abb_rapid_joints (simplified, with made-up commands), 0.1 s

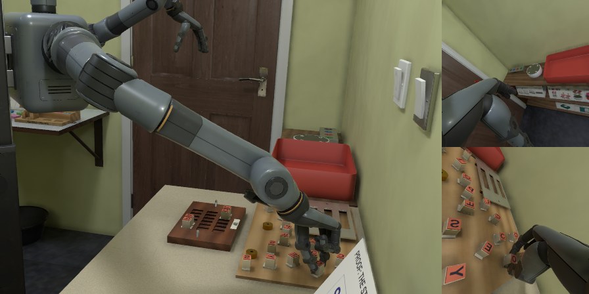R joints -24 83 -5 78 94 -18 -24, 399 -739 42, 5 -24 -97, 99 -7 7, 5, tips 16 32 123, 25 62 124, 6 44 65, -13 41 58. L joints 67 59 -37 116 62 -98 60, 588 148 414, 0 0 -100, -100 0 0, 96, tips 17 13 122, 29 -106 123, 6 -107 125, -18 -107 121. Torso joints 669. Camera -250 -1318 506, 54 80 -26, 83 -55 5
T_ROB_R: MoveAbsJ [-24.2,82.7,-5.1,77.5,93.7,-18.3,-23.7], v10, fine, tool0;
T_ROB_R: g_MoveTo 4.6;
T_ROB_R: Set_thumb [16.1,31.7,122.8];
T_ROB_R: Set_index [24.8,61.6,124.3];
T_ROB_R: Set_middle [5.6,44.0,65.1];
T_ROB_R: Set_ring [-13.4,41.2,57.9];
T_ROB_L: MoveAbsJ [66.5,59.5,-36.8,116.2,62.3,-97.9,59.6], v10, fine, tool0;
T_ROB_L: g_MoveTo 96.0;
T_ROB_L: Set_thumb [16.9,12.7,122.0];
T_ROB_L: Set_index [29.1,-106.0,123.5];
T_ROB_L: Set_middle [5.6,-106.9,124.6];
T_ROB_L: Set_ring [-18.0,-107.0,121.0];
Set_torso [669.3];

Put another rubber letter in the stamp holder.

T_ROB_R: MoveAbsJ [-27.6,85.7,-2.5,79.5,95.9,-18.6,-22.7], v150, fine, tool0;
T_ROB_R: g_MoveTo 0.0;
T_ROB_R: Set_thumb [18.8,44.4,119.3];
T_ROB_R: Set_index [23.9,48.5,119.7];
T_ROB_R: Set_middle [5.6,45.0,63.3];
T_ROB_R: Set_ring [-13.4,42.1,57.0];
